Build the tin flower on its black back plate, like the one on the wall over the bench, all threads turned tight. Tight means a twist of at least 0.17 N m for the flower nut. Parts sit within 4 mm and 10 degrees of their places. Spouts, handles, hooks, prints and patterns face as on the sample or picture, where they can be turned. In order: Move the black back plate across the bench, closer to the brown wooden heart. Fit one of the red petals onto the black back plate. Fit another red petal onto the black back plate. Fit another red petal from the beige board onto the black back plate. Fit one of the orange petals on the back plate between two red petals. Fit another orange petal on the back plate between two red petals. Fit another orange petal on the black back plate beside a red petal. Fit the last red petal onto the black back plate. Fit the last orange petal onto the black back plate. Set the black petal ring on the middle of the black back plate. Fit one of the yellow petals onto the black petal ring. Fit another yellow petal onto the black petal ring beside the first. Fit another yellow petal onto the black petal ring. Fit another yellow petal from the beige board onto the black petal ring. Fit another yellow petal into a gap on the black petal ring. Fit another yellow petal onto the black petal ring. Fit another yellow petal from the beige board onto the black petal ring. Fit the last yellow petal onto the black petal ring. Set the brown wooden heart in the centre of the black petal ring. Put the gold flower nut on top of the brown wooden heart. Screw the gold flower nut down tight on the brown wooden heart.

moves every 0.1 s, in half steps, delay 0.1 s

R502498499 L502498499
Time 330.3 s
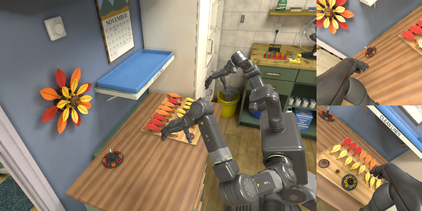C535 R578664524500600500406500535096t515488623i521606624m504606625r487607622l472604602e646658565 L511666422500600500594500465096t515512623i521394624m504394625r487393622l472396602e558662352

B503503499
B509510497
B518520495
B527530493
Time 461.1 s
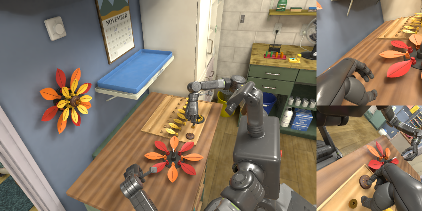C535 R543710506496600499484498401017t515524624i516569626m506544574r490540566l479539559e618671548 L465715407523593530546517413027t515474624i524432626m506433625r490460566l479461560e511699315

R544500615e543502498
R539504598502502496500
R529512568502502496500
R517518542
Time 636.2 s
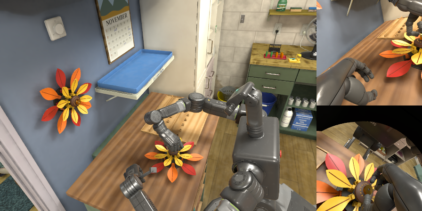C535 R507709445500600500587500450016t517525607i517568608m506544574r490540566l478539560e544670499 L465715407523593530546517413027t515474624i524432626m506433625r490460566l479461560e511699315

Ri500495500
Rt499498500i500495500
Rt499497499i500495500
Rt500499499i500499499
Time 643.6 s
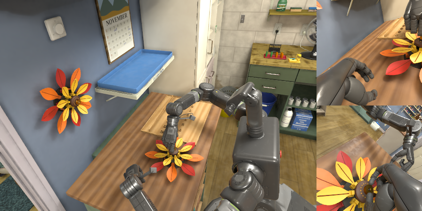C535 R507710446500600500471500404009t513530606i519563608m506545563r490543556l478542551e563670526 L465716407523593530546517413027t515474624i524432626m506433625r490460566l479461560e511700315

hold
hold
R503498500500500500500
hold
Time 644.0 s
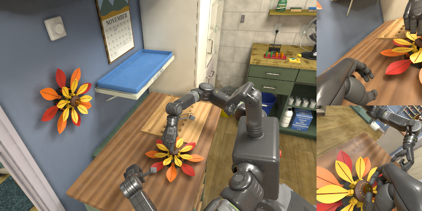C535 R506710446500600500471500404009t516530606i518563608m506545563r490543556l478542551e563670526 L465715407523593530546517413027t515474624i524432626m506433625r490460566l479461560e511699315

hold
hold
R503498500500500500500
hold
hold
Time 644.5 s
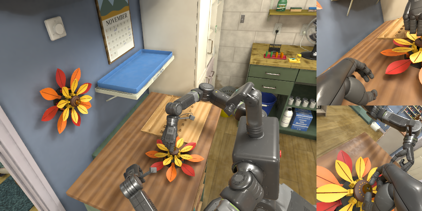C535 R506710446500600500472500404009t517530607i518563607m506545563r490543556l478542551e563670526 L465715407523593530546517413027t515474624i524432626m506433625r490460566l479461560e511699315

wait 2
R504498499500502500500t503506498i501494498 L502494499
R507498500500504500500t501500500i500499500 L501490494
Rt500499500i500501500 L498484491
R506498498t500498500i500502500 L498478487
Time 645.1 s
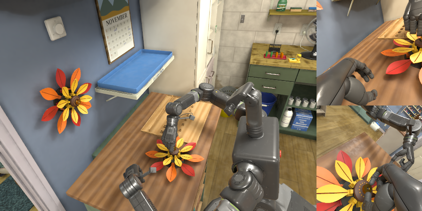C535 R506709446500600500471500404009t517530607i518563608m506545563r490543556l478542551e563670526 L465714407523593530546517413027t515474624i524432626m506433625r490460566l479461560e511699314

Rt500497500i500503500 L496474485
R503494500t500497500i500503500 L494474485
R501480502t500492501i499507500m500499504r500498503l500499503 L492474483
R504464505t500498500i499503500m500498507r500497504 L494472485
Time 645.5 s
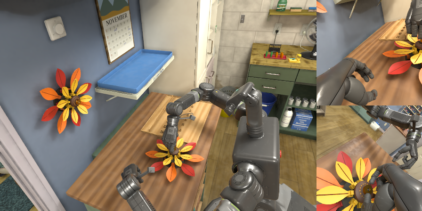C535 R507709445500600500470500404014t517526607i518566608m506545563r490543556l478542551e563670526 L463710403523593530546517413027t515474624i524432626m506433625r490460566l479461560e511698314

R517448520500504500500t500495499i499507500m500498507r500498506l501498506 L496474485
R536440541500510500500t499494499i499507500m500500506l500499503 L498478487
R556440565498524501500m500501504l500500503e573470550 L497482490
R571446582500534500500m500501503r500500502l500500502e598470561 L500486493
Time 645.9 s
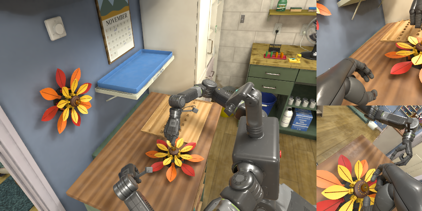C535 R511698451500600500465500406025t516519606i516575608m506543572r490540562l478540556e567666529 L462705400523593530546517413027t515474624i524432626m506433625r490460566l479461560e511696314

R579452591500540500500t500499500r500500502e617476562
R579458591500540500500r500500502e618484551
R570466583500536500500r500500502l501500501
R561476572499532498500
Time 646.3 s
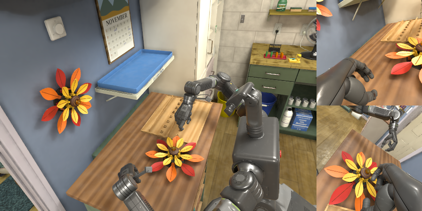C535 R527689469499600500441499420028t516517607i516577608m506544574r490540565l478540558e590661541 L462704399523593530546517413027t515474624i524432626m506433625r490460566l479461560e510696314

R545492554500524497500
R532502536502516499500l500499501
R515504516
R506502505500502500500
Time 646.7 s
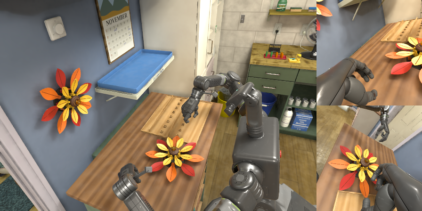C535 R535688479499600500429499430028t516517607i516577608m506544574r490540566l479539559e606662546 L462704399523593530546517413027t515474624i524432626m506433625r490460566l479461560e510696314

hold
hold
hold
hold
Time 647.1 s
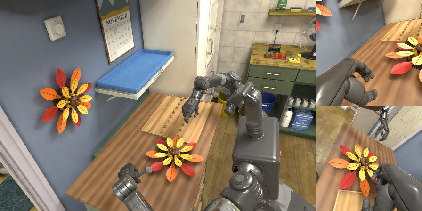C535 R535688480500600500429500430028t516517607i516577608m506544574r490540566l479539560e607663546 L462704399523593530546517413027t515474624i524432626m506433625r490460566l479461560e510696314

hold
hold
hold
hold
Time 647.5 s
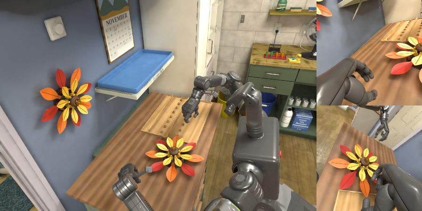C535 R535688480500600500429500430028t516517607i516577608m506544574r490540566l479539560e607663546 L462704399523593530546517413027t515474624i524432626m506433625r490460566l479461560e510696314

hold
hold
hold
hold
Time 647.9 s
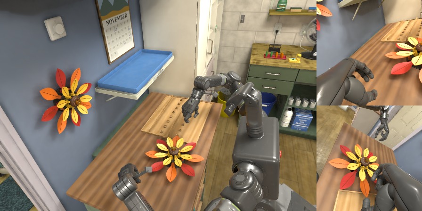C535 R535688480500600500429500430028t516517607i516577608m506544574r490540566l479539560e607663546 L462704399523593530546517413027t515474624i524432626m506433625r490460566l479461560e510696314

done
